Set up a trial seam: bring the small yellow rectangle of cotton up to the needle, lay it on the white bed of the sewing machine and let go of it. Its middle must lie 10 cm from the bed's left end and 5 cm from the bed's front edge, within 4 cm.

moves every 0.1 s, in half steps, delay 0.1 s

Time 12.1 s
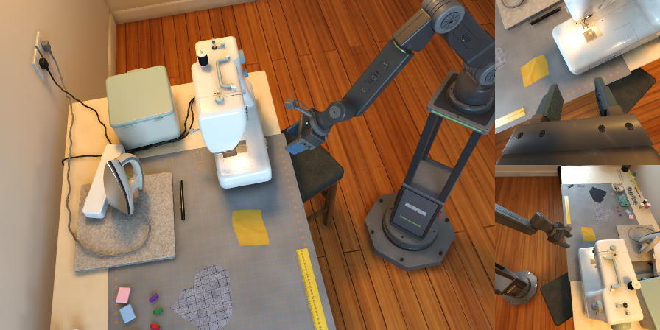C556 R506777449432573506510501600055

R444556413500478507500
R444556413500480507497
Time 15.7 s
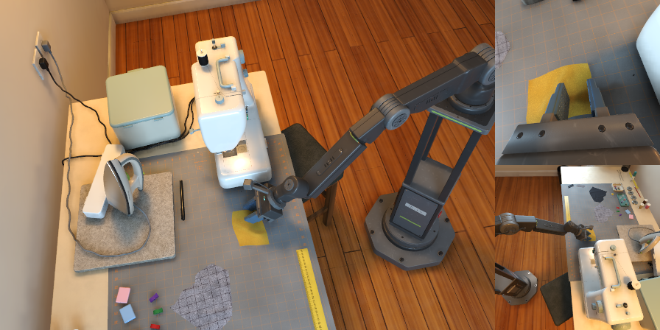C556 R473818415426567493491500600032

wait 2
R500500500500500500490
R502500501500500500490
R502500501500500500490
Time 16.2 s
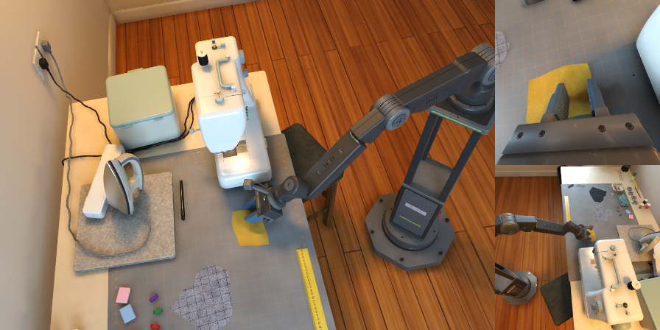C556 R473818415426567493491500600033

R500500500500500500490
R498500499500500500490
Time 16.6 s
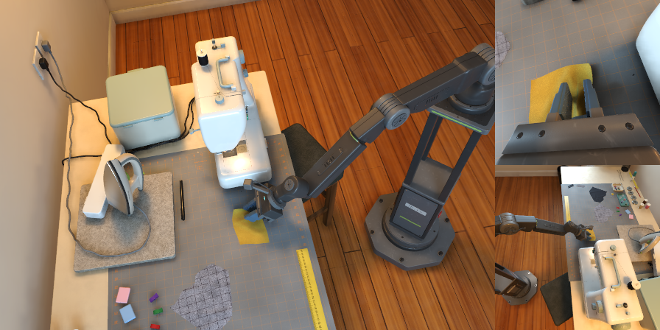C556 R473818415426567493491500600023

hold
R500500500500500500493
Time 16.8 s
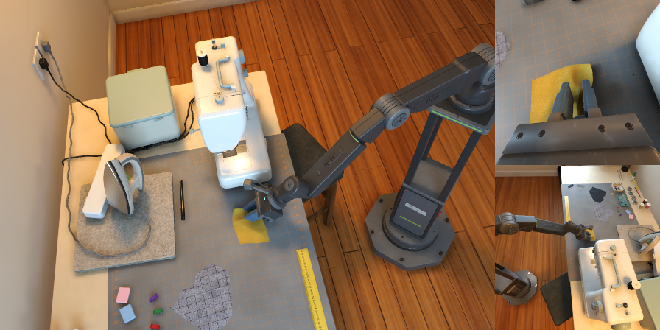C556 R473818415426567493491500600013

R500500500500500500494
hold
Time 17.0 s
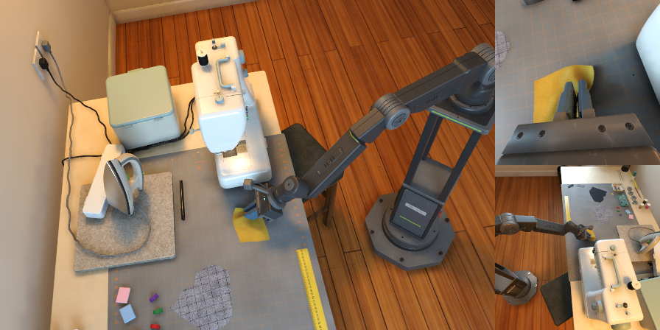C556 R473818415426567493491500600005

R500500500500500500495
hold
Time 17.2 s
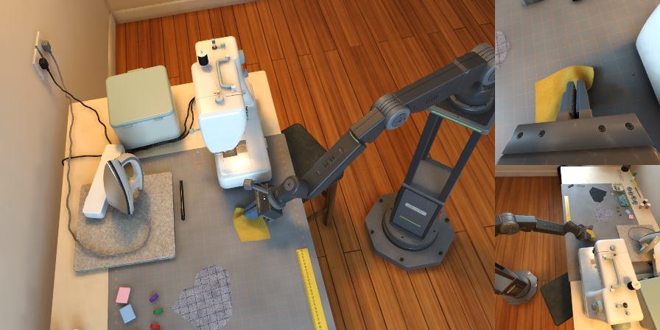C556 R473818415426567493491500600003

hold
hold
R502486501
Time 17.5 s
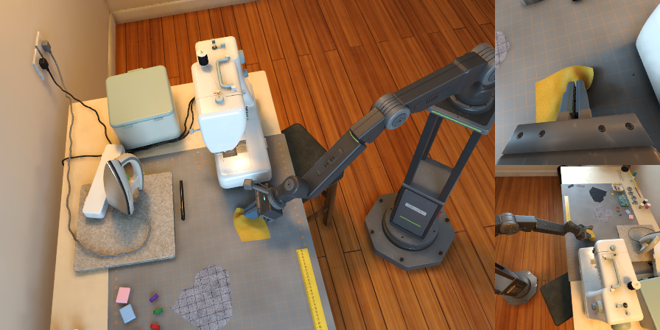C556 R473818415426567493491500600002

R502464504
R502436508500502500500
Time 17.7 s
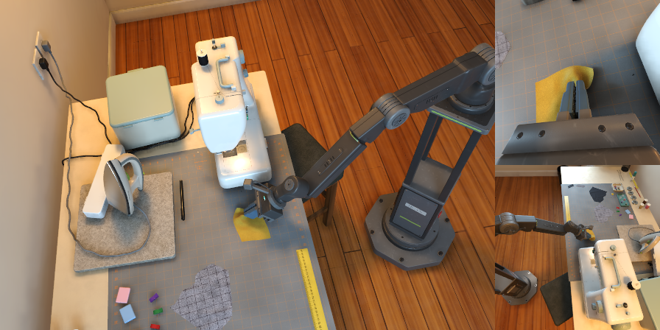C556 R474816415426567493491500600002

R504416512499504502500
R511406524500508504500
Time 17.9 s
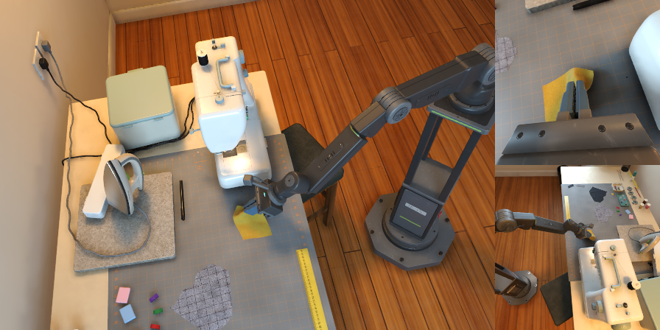C556 R474811416426567493491500600002

R518408539500514507500
R523418557502518508500
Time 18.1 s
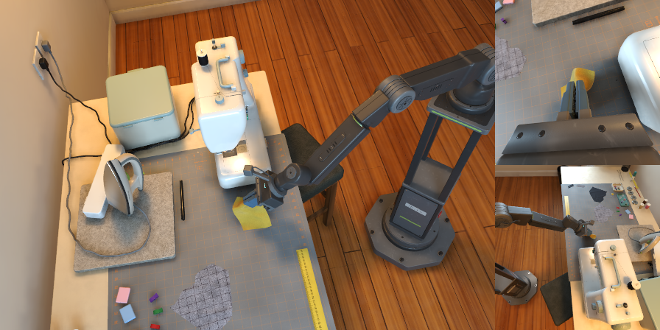C556 R475798419424565496495500600002

R528432572501520510500
R530450573502518508500
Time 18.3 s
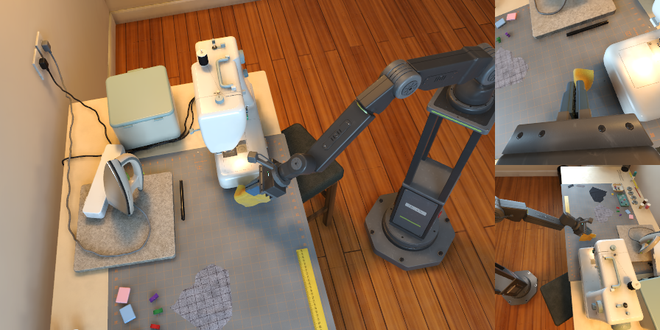C556 R477792424422563500500500600002

R527468566501512506500
R518484547501508503500
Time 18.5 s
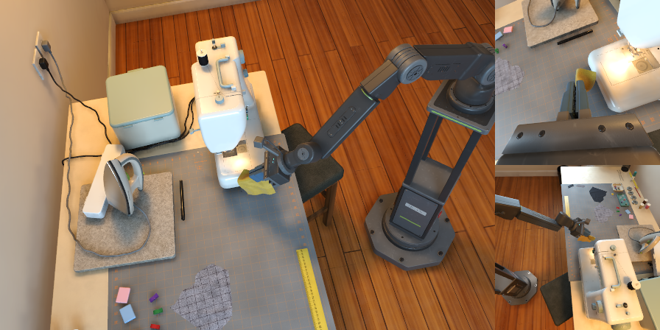C556 R480786432420560505507500600002

R510494522
hold
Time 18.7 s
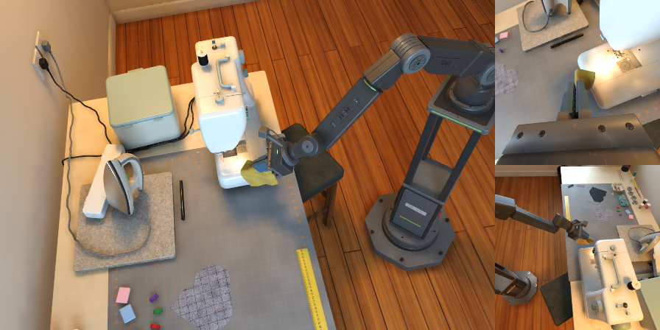C556 R483784437420559508510500600002

hold
hold
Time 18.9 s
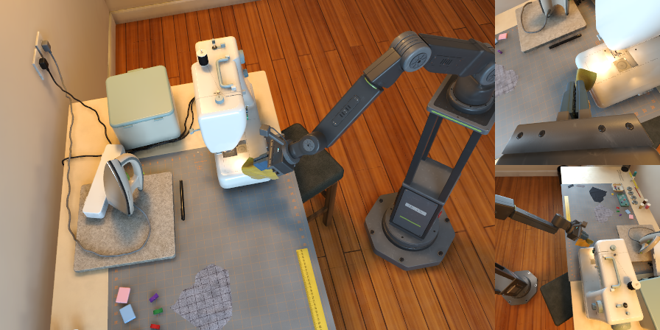C556 R483783438420559508510500599002

hold
hold
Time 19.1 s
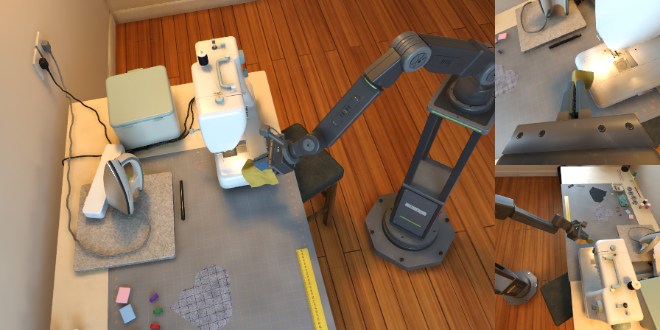C556 R483784438420559508510500599002

R499502497
hold
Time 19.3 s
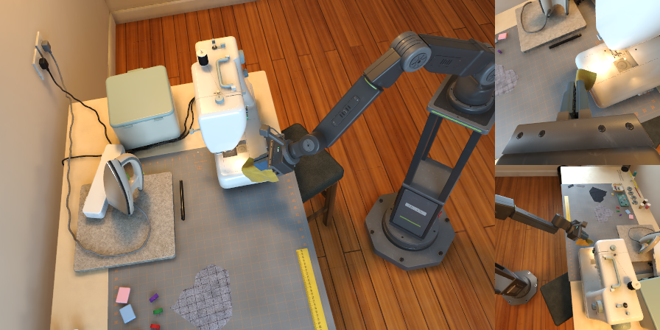C556 R483784438420559508510500599002

hold
hold
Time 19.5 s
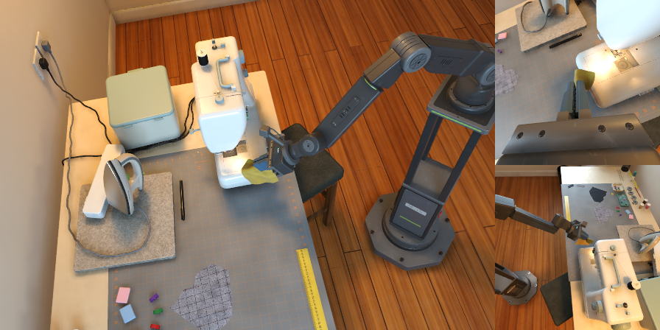C556 R483784437420559508510500600002

hold
R496500526499502502500
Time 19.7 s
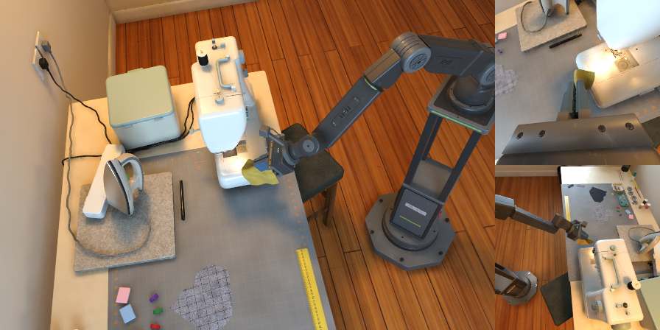C556 R483784437420559508510500600002

R493500552500504504500
R489500574500506504500
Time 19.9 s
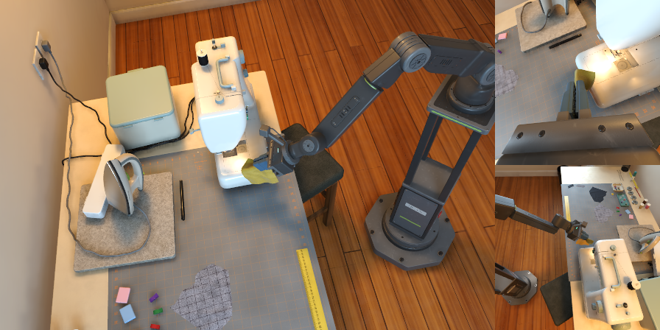C556 R483784439420559509510500599002

R488502580500508504500
R487508581501508503500
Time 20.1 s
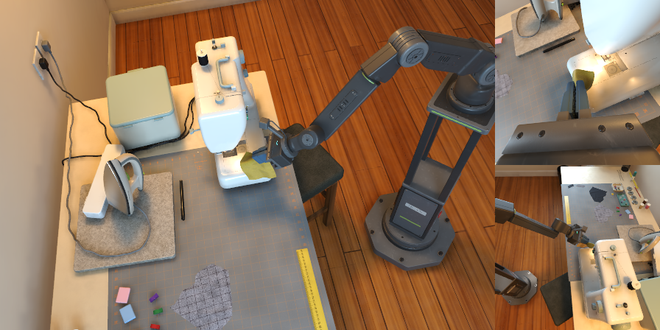C556 R482784446419557510512500599002

R488514580501506503500
R487524577
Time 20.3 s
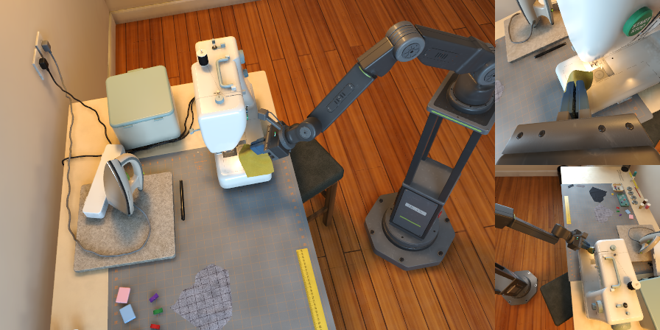C556 R480784455418556512515500599002

R488534573
R488542568
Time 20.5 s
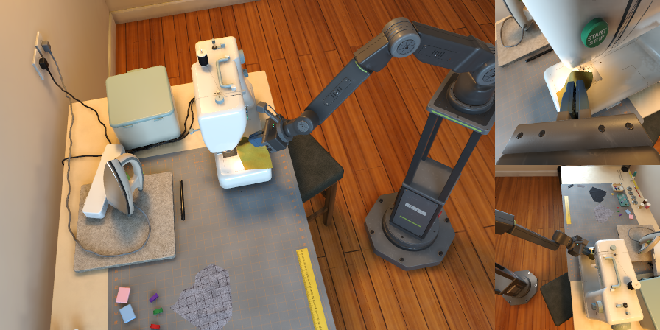C556 R479787463418556513516500599002

R490546562
R492542551
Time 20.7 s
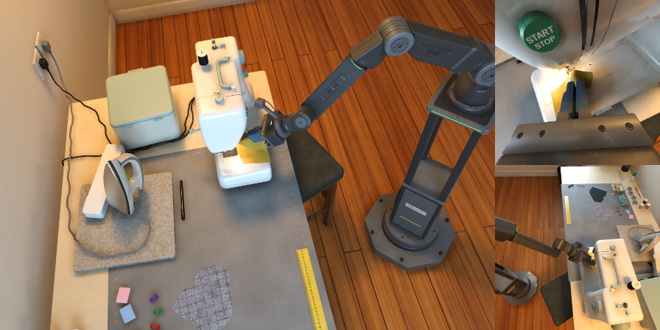C556 R477792472418556513516500599002

R493532538
R496518521
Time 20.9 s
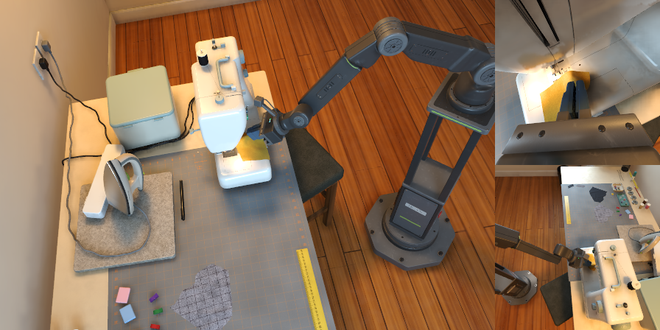C556 R477796476418556513516500599002

hold
hold
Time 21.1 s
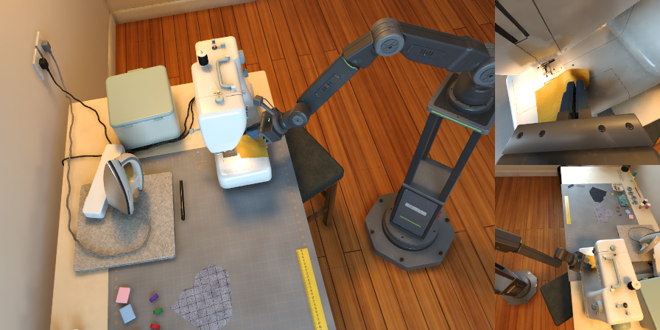C556 R476798479418556513516500599002

hold
R500502500
R500506500
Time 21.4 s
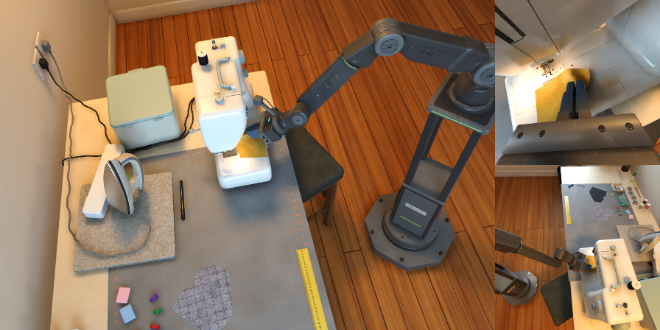C556 R476798479418556513516500599002

R500510500
R500512500
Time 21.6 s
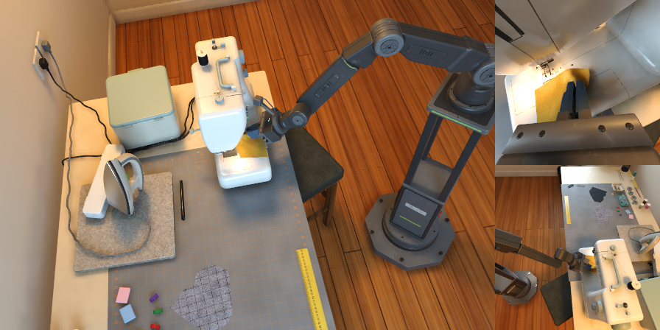C556 R476798479418556513516500599002

R500500500
hold
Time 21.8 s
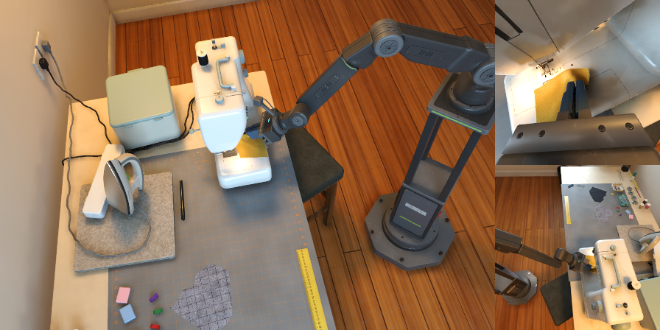C556 R476799479418555513516500599002

hold
hold
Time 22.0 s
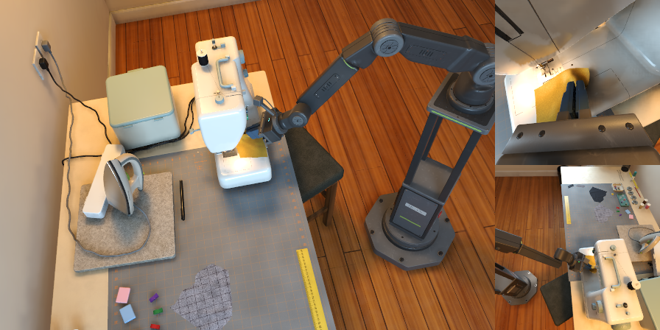C556 R476798479418556513516500599002

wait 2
R500500500500500500534
R502500501
hold
